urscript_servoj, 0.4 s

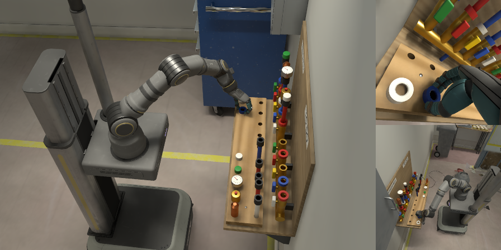R joints -25 48 28 90 -74 60 120, 477 284 37, 3 -2 -100, 88 -47 3, 27, tips 13 19 104, 20 58 106, 5 58 105. Torso joints 452. Base. Camera 516 -925 1348, -15 64 -76, 99 15 -7
servoj([-0.4331, 0.8446, 0.4964, 1.5748, -1.2986, 1.0553, 2.0903])
rq_move(170)
set_thumb([0.013, 0.019, 0.104])
set_index([0.020, 0.058, 0.106])
set_middle([0.005, 0.058, 0.105])
set_torso([0.452])
set_base([0.000, 0.000, 0.0000])

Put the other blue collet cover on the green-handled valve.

servoj([-0.3999, 0.7845, 0.5103, 1.5965, -1.2670, 1.0589, 2.0409])
rq_move(217)
set_thumb([0.014, 0.029, 0.102])
set_index([0.019, 0.053, 0.104])
set_middle([0.005, 0.055, 0.103])
set_base([0.000, 0.000, 0.0002])
